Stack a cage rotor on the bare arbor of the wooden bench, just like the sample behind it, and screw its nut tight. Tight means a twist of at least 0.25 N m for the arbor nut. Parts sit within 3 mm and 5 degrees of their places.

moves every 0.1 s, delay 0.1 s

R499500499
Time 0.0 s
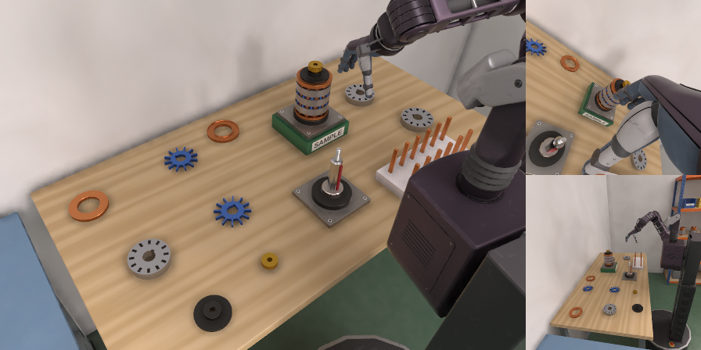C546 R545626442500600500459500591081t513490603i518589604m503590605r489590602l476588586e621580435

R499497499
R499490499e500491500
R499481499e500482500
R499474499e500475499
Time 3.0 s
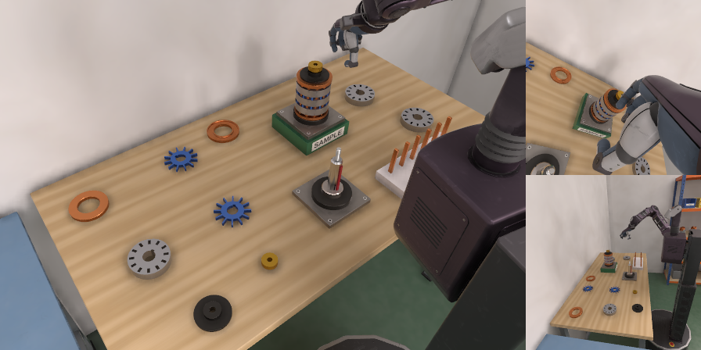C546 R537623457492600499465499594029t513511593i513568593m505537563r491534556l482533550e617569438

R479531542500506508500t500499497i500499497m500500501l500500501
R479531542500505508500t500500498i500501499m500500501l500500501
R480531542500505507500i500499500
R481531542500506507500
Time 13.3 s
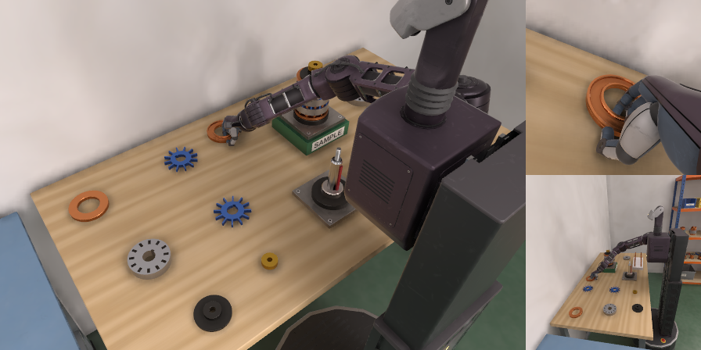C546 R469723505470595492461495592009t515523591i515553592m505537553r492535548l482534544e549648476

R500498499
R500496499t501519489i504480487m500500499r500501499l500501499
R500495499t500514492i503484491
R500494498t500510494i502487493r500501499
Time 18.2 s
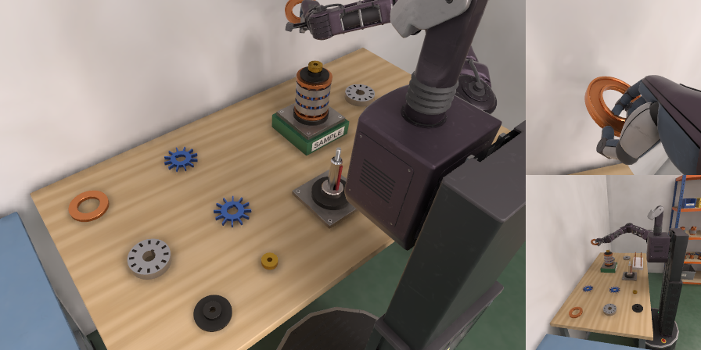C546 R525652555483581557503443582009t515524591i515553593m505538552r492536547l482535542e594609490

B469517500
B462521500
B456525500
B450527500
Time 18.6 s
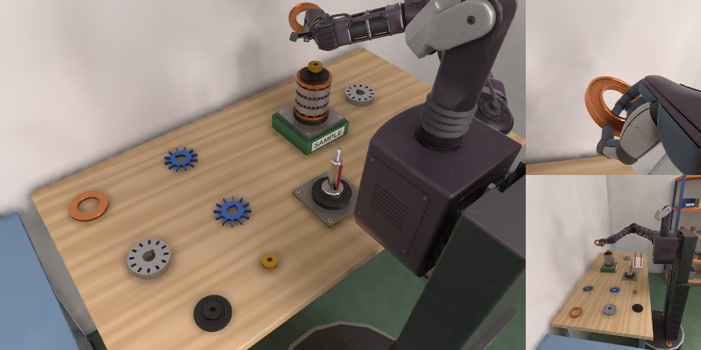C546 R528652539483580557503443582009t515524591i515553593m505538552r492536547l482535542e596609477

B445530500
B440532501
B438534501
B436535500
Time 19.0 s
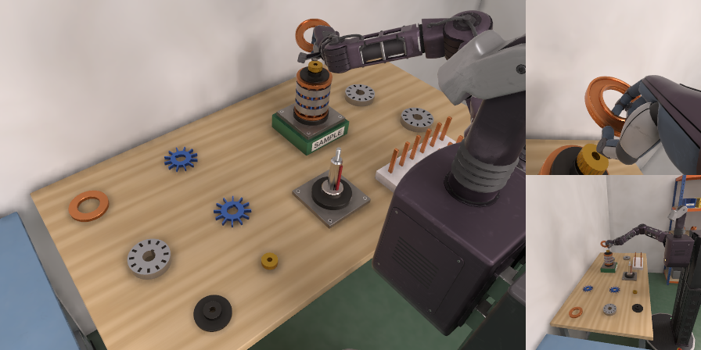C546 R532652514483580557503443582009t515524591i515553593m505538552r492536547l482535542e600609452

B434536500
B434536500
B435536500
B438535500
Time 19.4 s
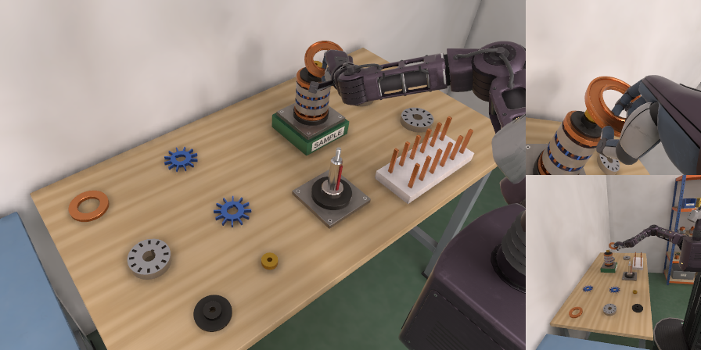C546 R537652483483580557503443582009t515524591i515553593m505538552r492536547l482535542e605609422

B441533501
B445530501
R500499499 B450527500
B455524500
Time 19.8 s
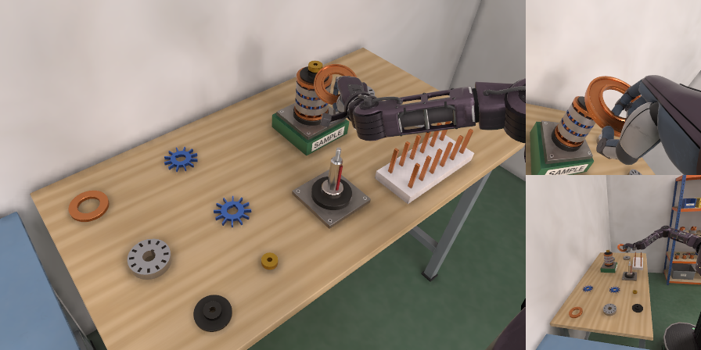C546 R540651456483580557503442582009t515524591i515553593m505538552r492536547l482535542e609609395

Ri505478483 B462521500
B469517500
B476513500
B485508500
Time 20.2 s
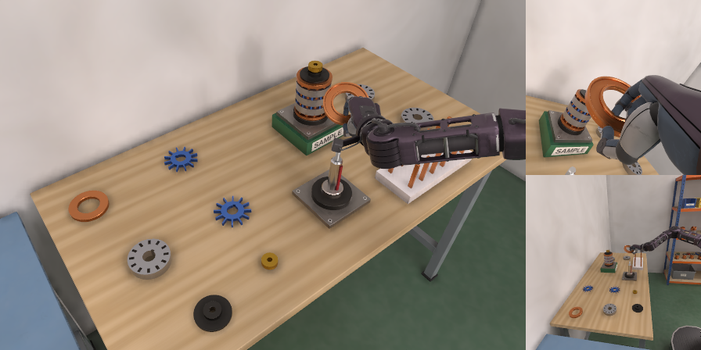C546 R543651439483580557503442582009t515524591i515553593m505538552r492536547l482535542e612609376

B493504500
hold
hold
hold
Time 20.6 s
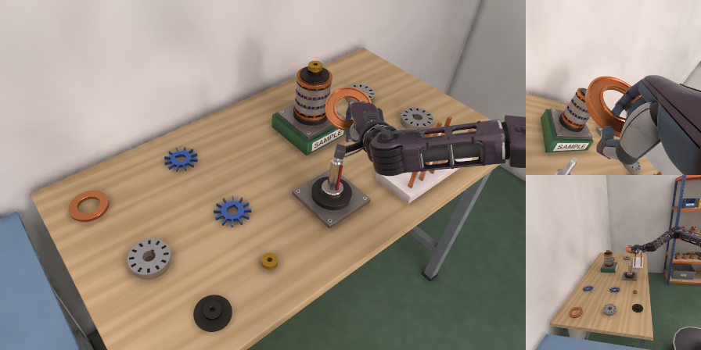C546 R544652437483580557503443582009t515524591i515553593m505538552r492536547l482535542e613609372

hold
hold
hold
hold
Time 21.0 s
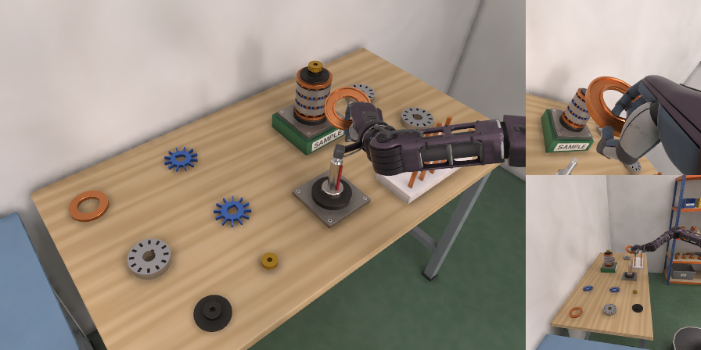C546 R544652436483580557503443582009t515524591i515553593m505538552r492536547l482535542e612609372

R499510498
R498522496
R497539496500500499500
R497546496e489524503
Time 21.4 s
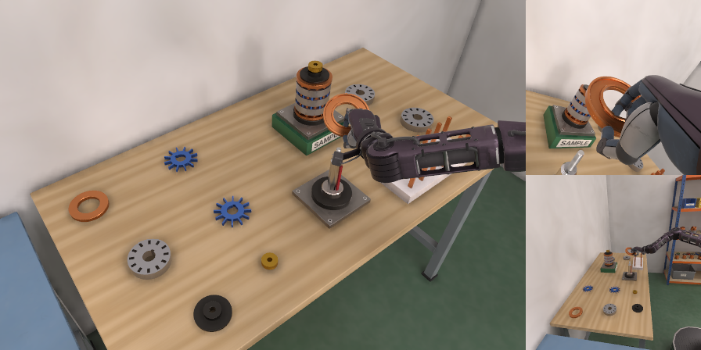C546 R543658436483580557503443582009t515524591i515553593m505538552r492536547l482535542e612612372

R498548496e488523502
R498542496e489521501
R499536497e490520501
R500532497
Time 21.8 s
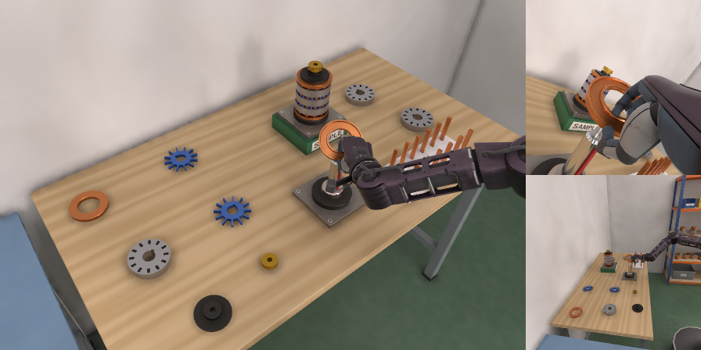C546 R542676436483581557503443582009t515524591i515553593m505538552r492536547l482535542e607621373

R500530498e495525499
R500530498e496527498
R500531498
R500531498
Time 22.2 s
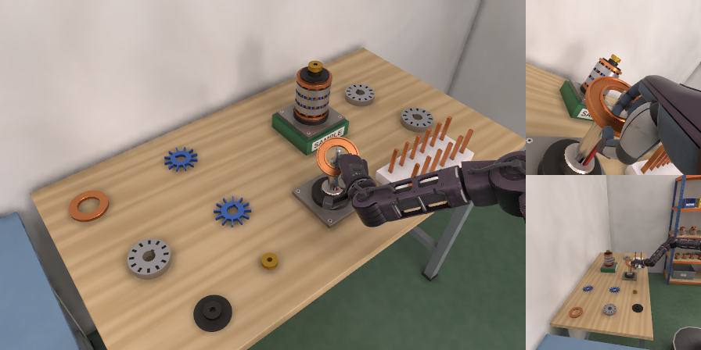C546 R542689435483581557503443582009t515524591i515553593m505538552r492536547l482535542e604630373

R500529498
R500529498
R500525497
R500518497
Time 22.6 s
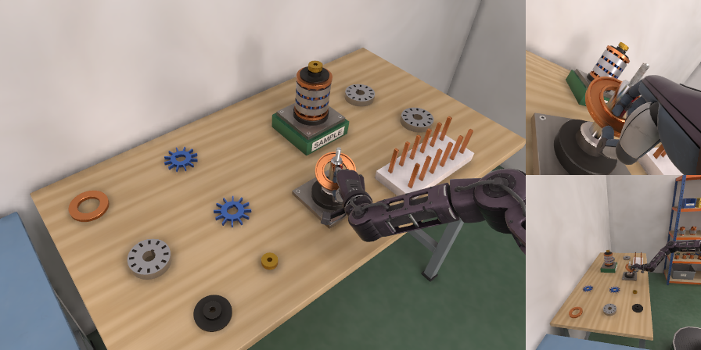C546 R542702436483581557503443582009t515524591i515553593m505538552r492536547l482535542e601639371

R500508497e496504498
hold
hold
hold
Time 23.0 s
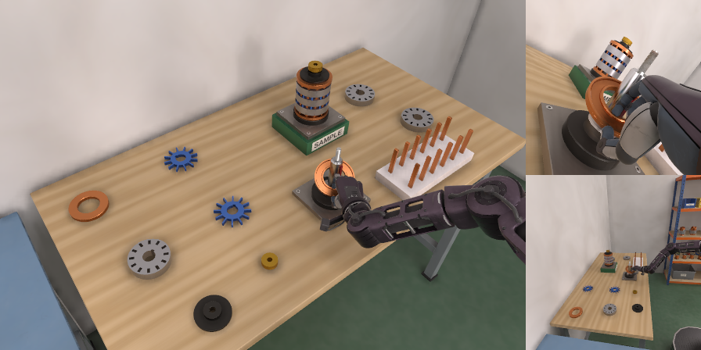C546 R542706435483581557503443582009t515524591i515553593m505538552r492536547l482535542e599642370

R499500498501501498500
R499502498501502496500
R499505498501503495500
R499506499500503496500t500520489
R499507499
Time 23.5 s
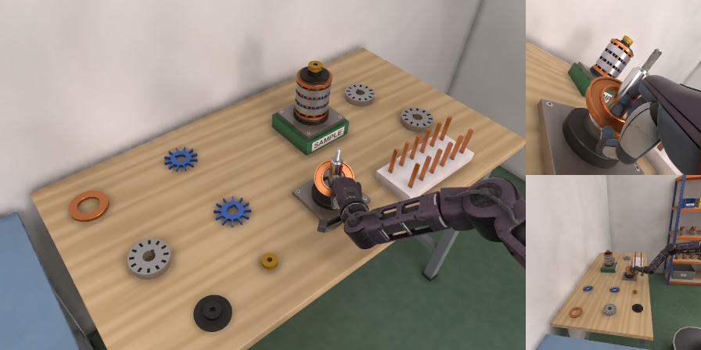C546 R542707436488581557502443582009t516524591i515553593m505538552r492536547l482535542e596643370

R500507500
R501506500501500499500
R501505499
R500504499
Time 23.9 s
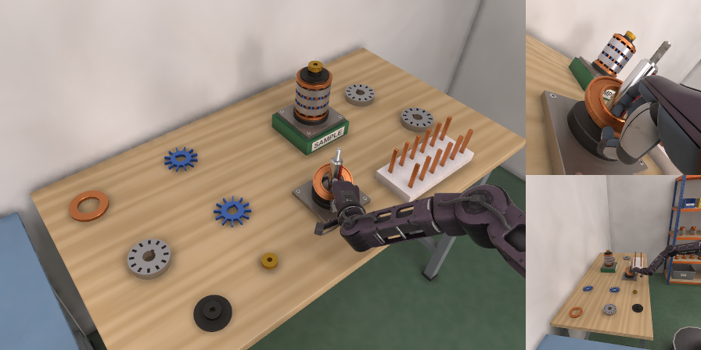C546 R542711436490582557502443582009t515524591i515552593m505538552r492536547l482535542e594646368

R500502499
R500500500
hold
hold
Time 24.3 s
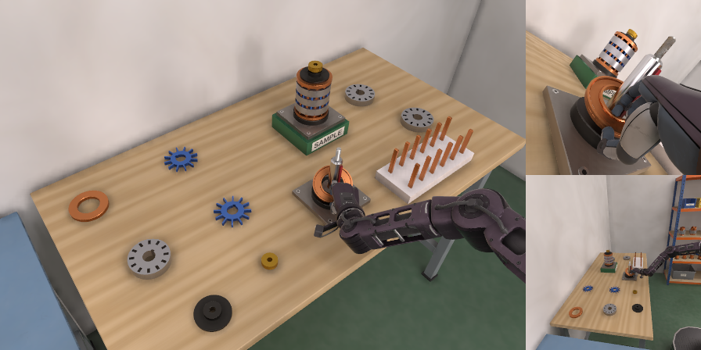C546 R542712436491582557502443582009t515523591i515552593m505538552r492536547l482535542e593648368

hold
R500499498501500501500t500517491i504481486
R500499499501501501500t500514493i504483488
R500500500t500512494i503485490
Rt500511495i502486491
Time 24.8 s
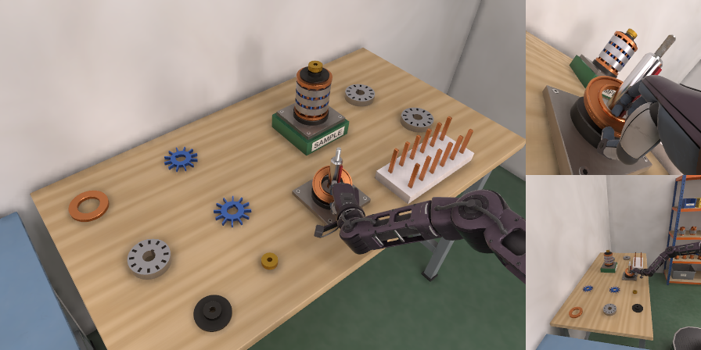C546 R542713437490581557503443582009t514523591i515552593m505538552r492536547l482535542e593648367

Rt501510495i503487492
Rt501509495i503488492
Rt500508496i502489493
Rt500508496
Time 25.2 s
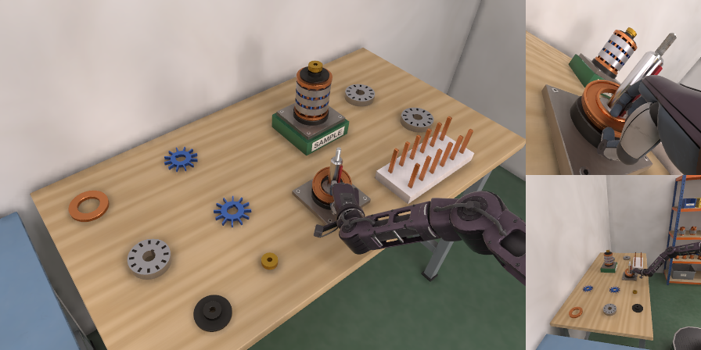C546 R543713437490581557503443582010t514523591i517553593m505538552r492536547l482535542e593649367

hold
Rt501507497
hold
R500498498t500504499i501494497
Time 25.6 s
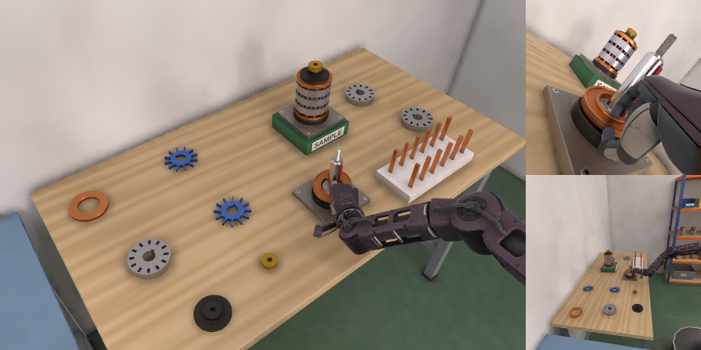C546 R542713437490581557503443582010t514523591i514553594m505538552r492536547l482535542e593649367

R500496496t499500500i500501500
R499491492t500498500i500502500
R499483488t500498500e509485506
R499474486499500500500t501500500i500504500m500499503r500499502l500500501e512477509
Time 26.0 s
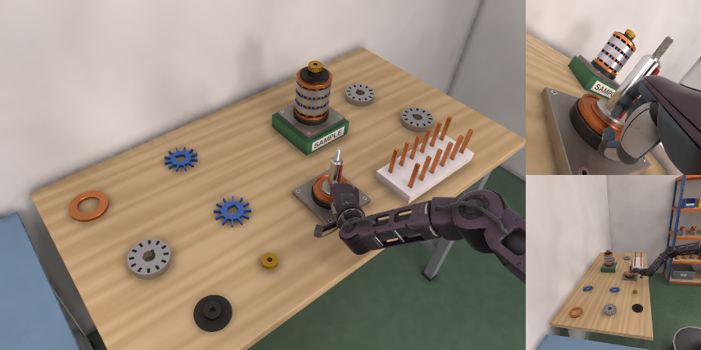C546 R542711436490581558503442582010t513523591i515553593m505538552r492536547l482535542e593648368

R498464486497500500500t501502500i500501499m500499505r500498505l501498504e515470510
R499456489493501499500m500500506r500500504l500499503e516465510
R499449493489502498500i500499499m500500505r500500502l501499505e517461508
R499445497486503498500i500499499m500500505r500500502e514460506
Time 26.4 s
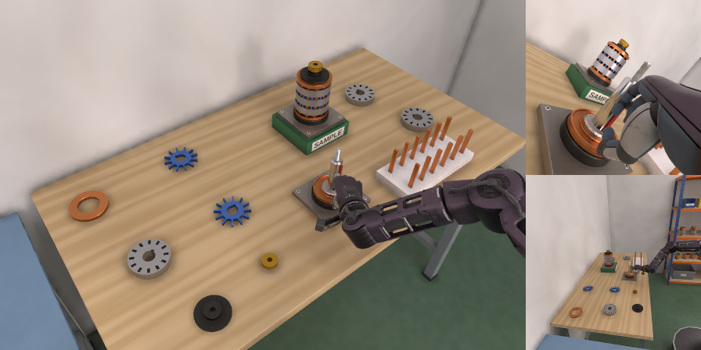C546 R542699431491583555504446584010t514523591i514556593m505537557r492534551l482533545e599637371

R499443498485503498500l500499503e512460504
R499447498485503498500
R499452498487502499500m500500501r500500502l500500501
R499467498491501499500
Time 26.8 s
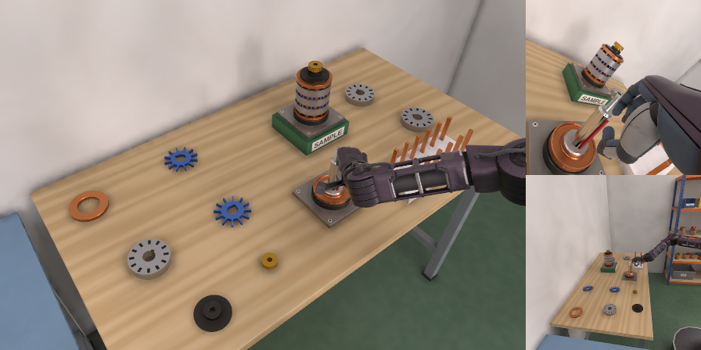C546 R542678430495592538506462592009t515524591i514555592m505537562r492534553l482533549e604622373

R499482499
R500495499r500500501
hold
R500500498500501500500r500499501
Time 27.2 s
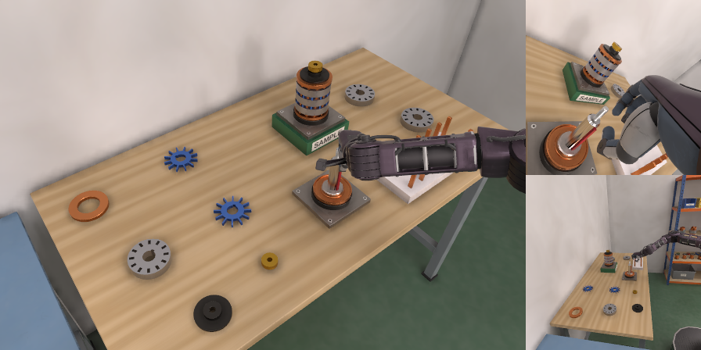C546 R542670430496595531506469595009t515524591i514555592m505537562r492534555l482533550e605617373

hold
R499499498500500500500
hold
R500499499t500496504i499507503m500501504r500500501
Rt500480512i498524507m499510521r499500510l500499506
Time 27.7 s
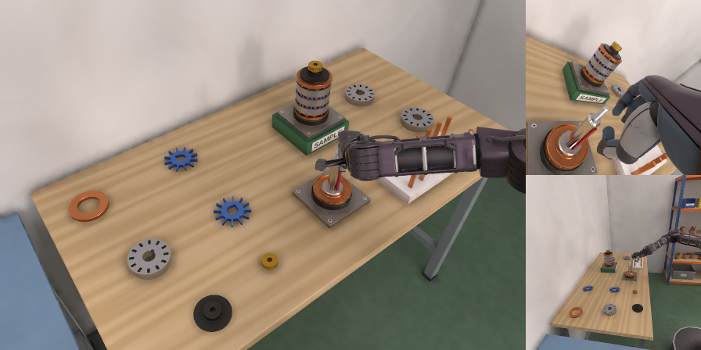C546 R542670429496595531507470595009t515524591i514555592m505537562r492533555l482533550e605617373

Rt499461508i501539503m498539534r497520535l499505524
Rt498453496i503541498m498566525r496557538l495533537
Rt497465488i504531492m499564507r497574519l492567518
Rt499481488i503517492m500539493r500553500l491564498
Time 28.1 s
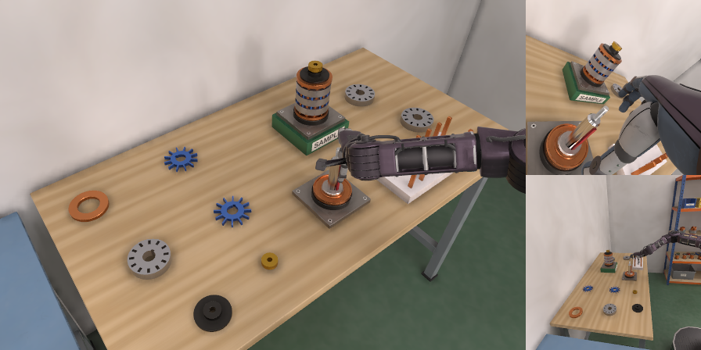C546 R542670430496595531507470595081t513480599i515599596m503586599r488568597l479549584e605617373

Ri502507495r502527491l496538485
Rr501510494l500513488
R499499498l501505494
R498499496499496500500t500500499l501503496
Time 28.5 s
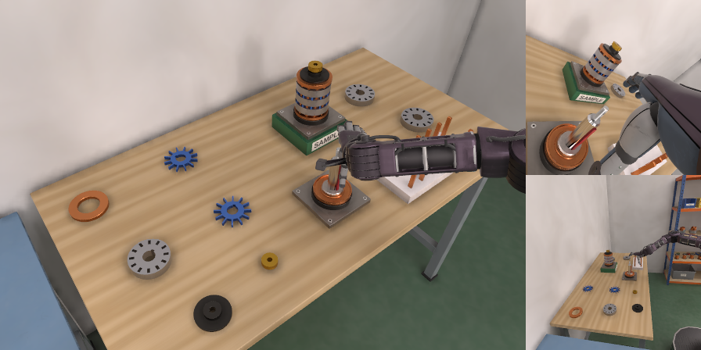C546 R542670430496595531507470595081t513469589i518610590m504610591r489610589l474603573e605617373

R496499492497491500500e507496500
R494499488496485501500e512494500
R492500485494481501500
R491505483494478500500
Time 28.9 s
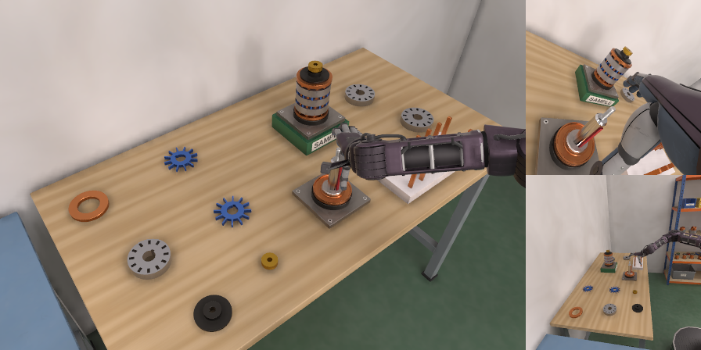C546 R540670426492596526493473596081t513469589i518610590m504610591r489611587l474604571e607616373

R490510483493477499500
R490515483493477499500
R489518483493477499500
R490519483494478499500
